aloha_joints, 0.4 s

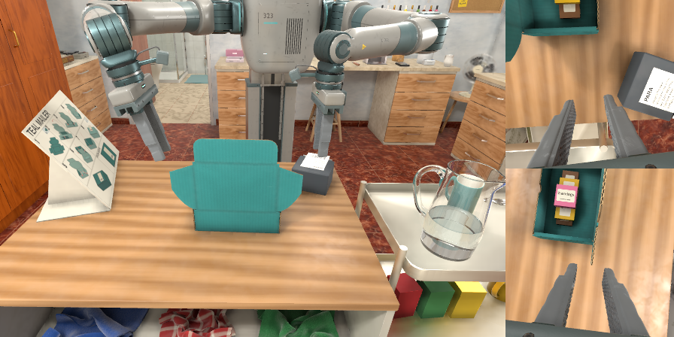R joints 91 50 -94 71 106 -82 -61, 702 -385 236, -1 26 -96, 99 -16 -5, 35. L joints 88 17 -92 88 88 -87 -20, 633 22 197, 0 0 -100, -100 3 0, 39. Torso joints 702. Base. Camera 1388 -241 547, -88 9 -47, 10 100 1
[1.527, 0.293, -1.611, 1.535, 1.529, -1.512, -0.354, 0.30, 1.593, 0.864, -1.634, 1.238, 1.850, -1.439, -1.058, 0.27, 0.702, 0.000, 0.000, 0.000]

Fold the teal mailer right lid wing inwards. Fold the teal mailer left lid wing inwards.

[1.409, 0.355, -1.445, 1.355, 1.648, -1.332, -0.680, 0.30, 1.590, 0.866, -1.633, 1.261, 1.839, -1.420, -1.040, 0.27, 0.702, 0.000, 0.000, 0.000]
